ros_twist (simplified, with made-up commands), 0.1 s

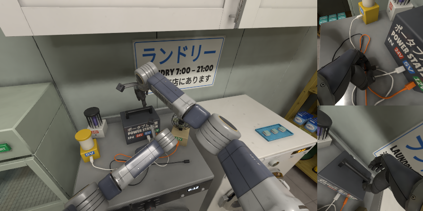R 716 32 1079, 12 -10 -99, 93 35 7, 52, tips 15 13 124, 21 80 125, 4 80 125, -12 81 122, -27 83 109. L 559 20 876, 53 -16 -83, 19 -94 30, 2, tips 18 -34 106, 18 -57 108, 6 -45 62, -10 -43 56, -22 -41 51. Base. Camera 123 -7 1464, 82 -6 -57, -8 -100 0

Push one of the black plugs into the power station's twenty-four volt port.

right_twist: {linear: {x: 0.006, y: 0.106, z: -0.042}, angular: {x: 0.02, y: -0.10, z: -0.05}}
right_gripper: {position: 0.052}
right_thumb: {thumb_x: 0.000, thumb_y: 0.000, thumb_z: 0.000}
right_index: {index_x: 0.000, index_y: 0.000, index_z: 0.000}
right_middle: {middle_x: 0.000, middle_y: 0.000, middle_z: 0.000}
right_ring: {ring_x: 0.000, ring_y: 0.000, ring_z: 0.000}
right_little: {little_x: 0.000, little_y: 0.000, little_z: 0.000}
left_twist: {linear: {x: 0.083, y: 0.037, z: -0.024}, angular: {x: 0.00, y: -0.02, z: 0.18}}
left_gripper: {position: 0.000}
left_thumb: {thumb_x: 0.000, thumb_y: 0.000, thumb_z: 0.000}
left_index: {index_x: 0.000, index_y: 0.000, index_z: 0.000}
left_middle: {middle_x: 0.000, middle_y: 0.000, middle_z: 0.000}
left_ring: {ring_x: 0.000, ring_y: 0.000, ring_z: 0.000}
left_little: {little_x: 0.000, little_y: 0.000, little_z: 0.000}
cmd_vel: {linear: {x: 0.000, y: 0.000}, angular: {z: 0.00}}
